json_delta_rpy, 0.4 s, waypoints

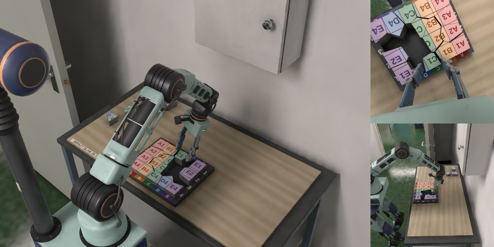R 538 126 888, -22 23 -95, 24 96 17, 59. Base. Camera -397 -698 2094, 57 50 -65, 64 -77 -3

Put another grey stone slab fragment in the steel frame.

{"arm": {"position": {"x": 1.4, "y": 5.1, "z": 1.8}}}
